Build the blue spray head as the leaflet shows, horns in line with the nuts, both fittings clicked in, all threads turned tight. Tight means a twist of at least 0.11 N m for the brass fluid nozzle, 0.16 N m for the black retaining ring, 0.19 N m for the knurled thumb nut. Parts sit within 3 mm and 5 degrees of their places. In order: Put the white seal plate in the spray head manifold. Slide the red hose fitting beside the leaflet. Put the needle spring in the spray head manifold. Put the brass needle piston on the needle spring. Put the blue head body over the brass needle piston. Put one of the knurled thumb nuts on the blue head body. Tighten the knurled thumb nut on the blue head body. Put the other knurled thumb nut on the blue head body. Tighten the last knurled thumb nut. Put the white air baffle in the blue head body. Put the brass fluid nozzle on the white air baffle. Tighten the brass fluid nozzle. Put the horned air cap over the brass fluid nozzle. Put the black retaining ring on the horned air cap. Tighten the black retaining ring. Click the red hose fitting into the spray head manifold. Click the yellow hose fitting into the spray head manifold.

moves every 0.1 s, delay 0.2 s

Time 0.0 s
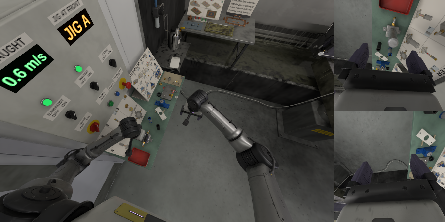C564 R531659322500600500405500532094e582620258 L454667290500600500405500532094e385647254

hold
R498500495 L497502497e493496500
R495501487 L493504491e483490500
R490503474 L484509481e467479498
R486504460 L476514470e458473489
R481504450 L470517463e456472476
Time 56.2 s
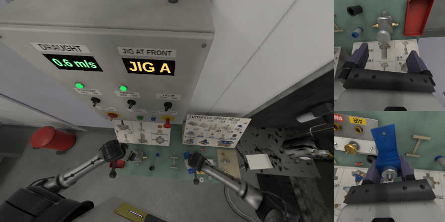C564 R545704260500600500405500468046e607635215 L444673269500600500405500531094e375633225

R542470500500448500500
R541478500500450500500
R537487501500455500500
R527503500500467499500
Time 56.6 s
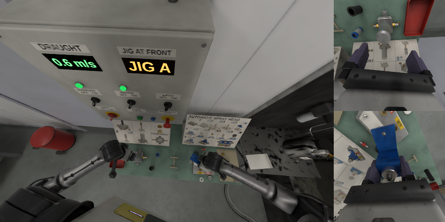C564 R562690260500600500452500412046e624616218 L444673269500600500405500531094e375633225

R516518500500480499500
R506531500500491500500
R502536500500497500500
R501534500
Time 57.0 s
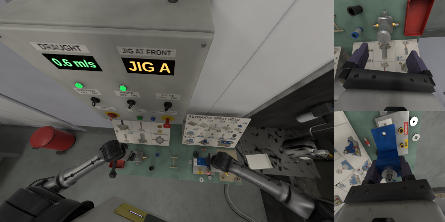C564 R572694260500600500492500400046e629608216 L444673269500600500405500531094e375633225

R500527500
R500518500500500500500
R500509501
R500503500
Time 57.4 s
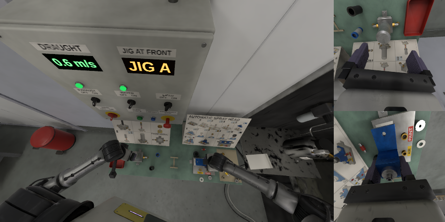C564 R572707260500600500493500400046e625614217 L444673269500600500405500531094e375633225

R500500500
hold
hold
hold
R501501500
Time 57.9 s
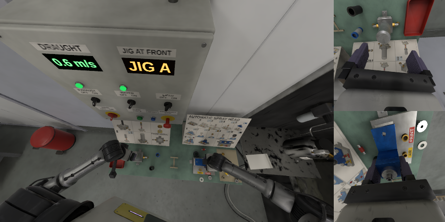C564 R572709260500600500493500400046e624616218 L444673270500600500405500531094e375633225

R501503500
R501504500
R500504500
R500505500
R500505500e498500504
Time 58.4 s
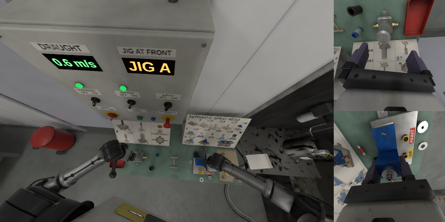C564 R572710260500600500493500400046e624616218 L444673269500600500405500531094e375633225

R500504500
R500504501
R500505500
R500505500
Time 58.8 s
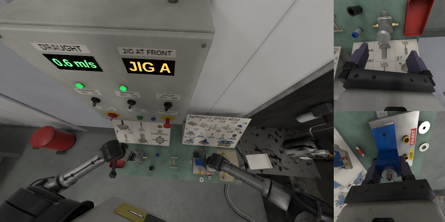C564 R568715253500600500492500400046e619620211 L440675263500600500405500532094e371636220

R500504500
R500504500
R500504500
R500504500
